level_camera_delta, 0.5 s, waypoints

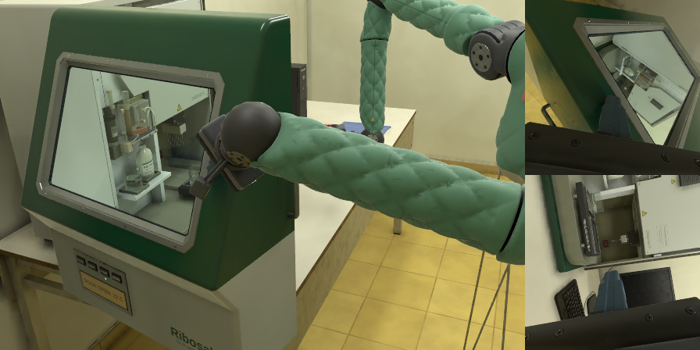R 142 654 1741, -99 3 10, -4 -100 -7, 0. L -97 354 839, -35 55 76, -54 -78 32, 0. Camera 879, -2 41 91, 100 4 0

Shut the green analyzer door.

R501500500500500500501 L591500578500507500501
